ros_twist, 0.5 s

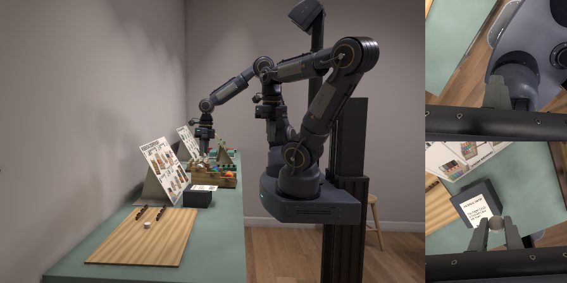R 432 -152 216, 6 11 -99, -44 -89 -13, 23. L 156 116 323, 0 0 -100, -87 -49 0, 0. Base. Camera 294 1160 444, 7 -99 -13, -100 -7 0

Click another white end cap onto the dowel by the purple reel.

right_twist: {linear: {x: -0.014, y: -0.098, z: -0.017}, angular: {x: 0.09, y: 0.21, z: -0.35}}
right_gripper: {position: 0.000}
left_twist: {linear: {x: 0.059, y: -0.086, z: -0.053}, angular: {x: 0.06, y: -0.11, z: -0.14}}
left_gripper: {position: 0.000}
cmd_vel: {linear: {x: 0.000, y: 0.000}, angular: {z: 0.000}}
